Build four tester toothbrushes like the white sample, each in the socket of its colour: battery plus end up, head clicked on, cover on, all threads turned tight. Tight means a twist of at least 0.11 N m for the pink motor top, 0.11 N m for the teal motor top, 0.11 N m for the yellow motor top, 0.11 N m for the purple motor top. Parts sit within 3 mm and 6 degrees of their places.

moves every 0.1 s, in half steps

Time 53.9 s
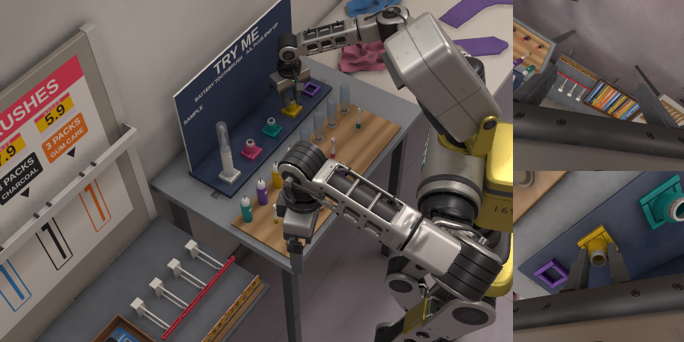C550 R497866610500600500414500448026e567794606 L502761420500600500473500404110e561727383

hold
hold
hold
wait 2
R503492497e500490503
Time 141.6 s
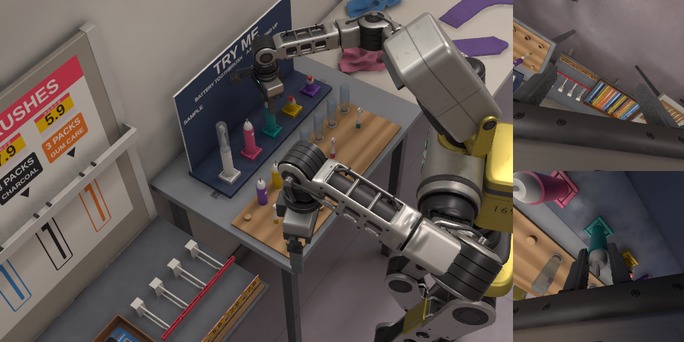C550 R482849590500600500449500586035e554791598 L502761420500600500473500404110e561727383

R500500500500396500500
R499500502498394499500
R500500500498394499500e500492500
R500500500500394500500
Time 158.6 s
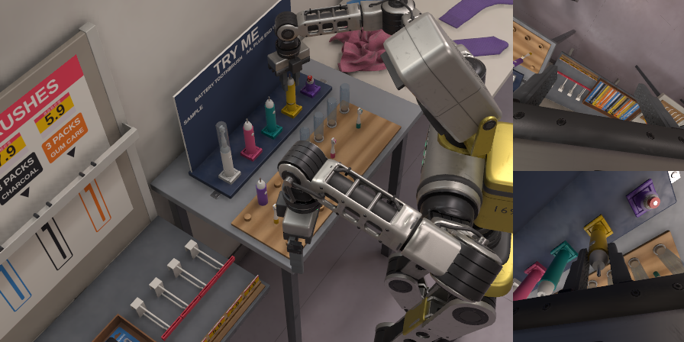C550 R498848610500600500586500551027e570788607 L502761420500600500473500404110e561727383

hold
hold
R500502500500544500500
R500502500500590500500
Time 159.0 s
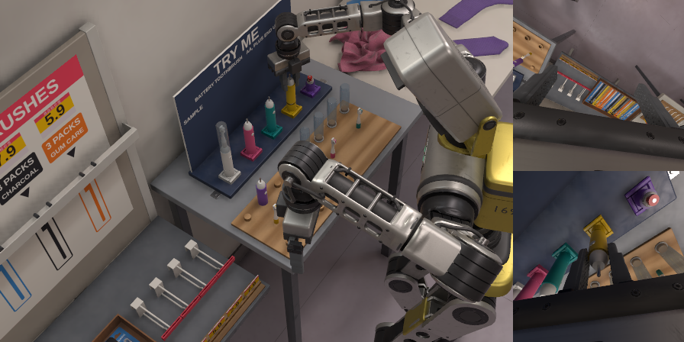C550 R498848610500600500592500539027e569788607 L502761420500600500473500404110e561727383

R500502500499606502500
R500502500499608502500e502498501
R500502500500606500500
R498502499500606500500
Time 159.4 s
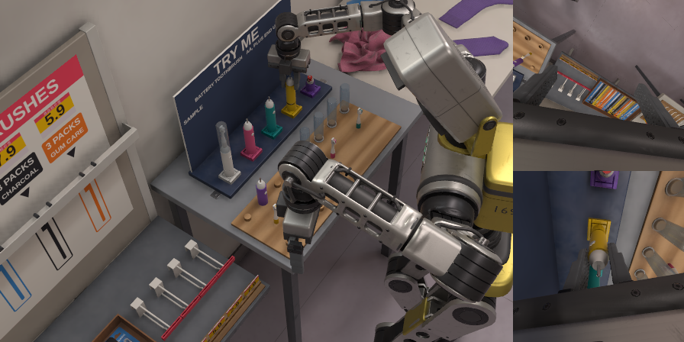C550 R498848610500600500592500460027e569788607 L502761419500600500473500404110e561727383

R500502500500608500500
R500502500499608502500e502496501
R500502500499606502500
R500502500500606500500
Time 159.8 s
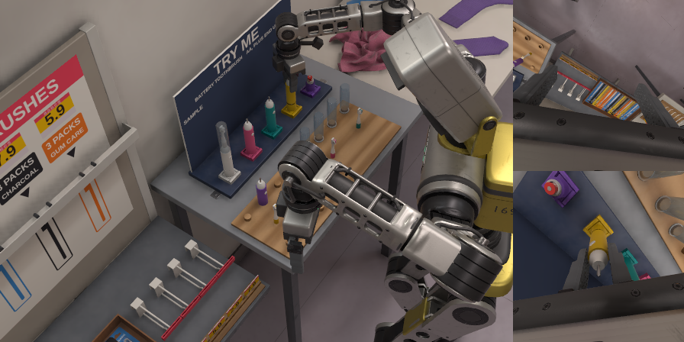C550 R498848610500600500534500406027e570788608 L502761420500600500473500404110e561727383

R500502500500606500500
R500502500500606500500
R500502500500608500500
R500502500500608500500e497494500
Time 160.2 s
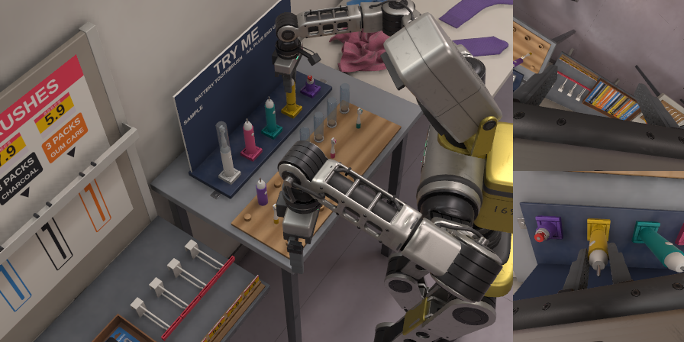C550 R498848610500600500455500411027e570789607 L502761420500600500473500404110e561727383

R500502500500606500500
R500502500498606499500
R500502500498608499500
R500502500500608500500
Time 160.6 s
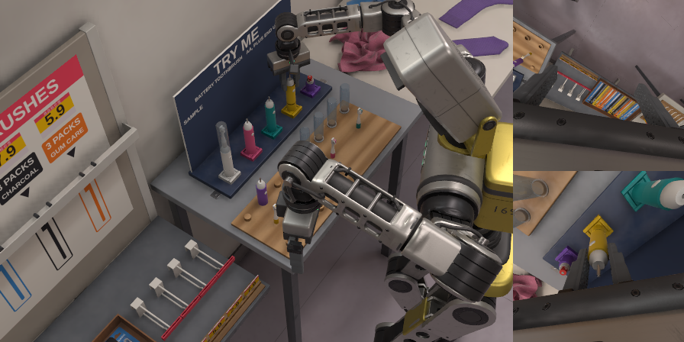C550 R497848610500600500404500472027e569789607 L502761420500600500473500404110e561727383

R500502500500606500500
R500502500500606500500e500496500
R500502500500606500500
R500502500498606499500
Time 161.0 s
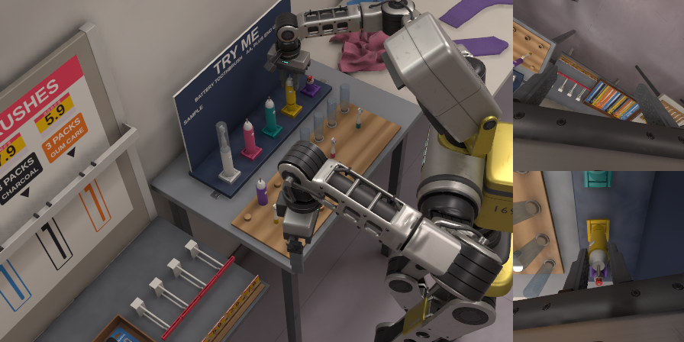C550 R497849610500600500414500551027e570789607 L502761420500600500473500404110e561727383

R500502500498608499500
R501502498500592500510
R501502498500516500509e504496501
R500502500500436500500
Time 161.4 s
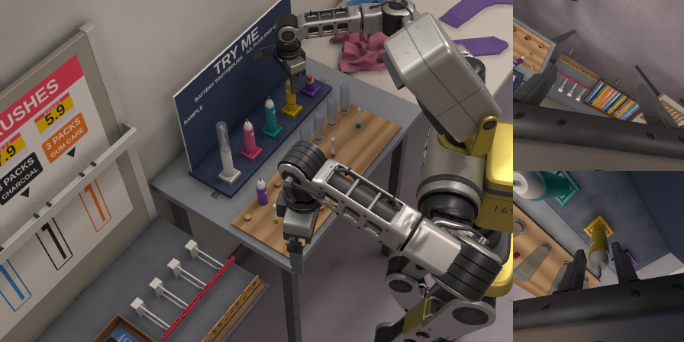C550 R498849610500600500450500587036e570789607 L502761420500600500473500404110e561727383

R499500502500400500500
R500500500500394500500
R500500500500394500500e497496500
R500500500500394500500
